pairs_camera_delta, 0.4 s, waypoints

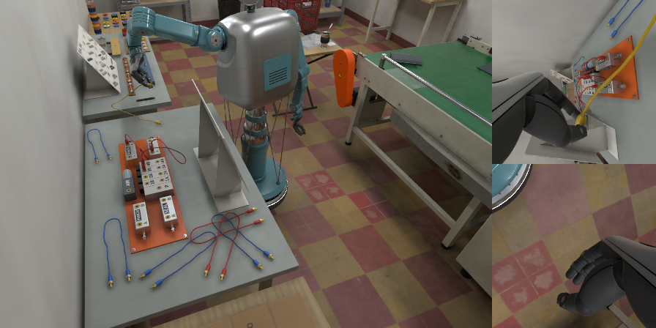R 391 -214 2276, 58 79 18, -38 7 92, 25, tips 15 27 124, 21 67 125, 4 67 126. L -465 -382 1570, 63 73 25, 31 -54 78, 2, tips 12 -34 124, 16 -58 125, 7 -45 63. Base. Camera 1795, 2 -75 -67

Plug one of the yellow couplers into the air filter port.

R: position x=+0 y=+0 z=+0 grip=+1 thumb thumb_x=+0 thumb_y=+0 thumb_z=+0 index index_x=+0 index_y=+0 index_z=+0 middle middle_x=+0 middle_y=+0 middle_z=-1 | L: position x=-5 y=-50 z=+30 rotation rx=+0.2 ry=+12.3 rz=+10.8 grip=-2 thumb thumb_x=+1 thumb_y=-10 thumb_z=-3 index index_x=+1 index_y=+9 index_z=-4 middle middle_x=+0 middle_y=+0 middle_z=+0
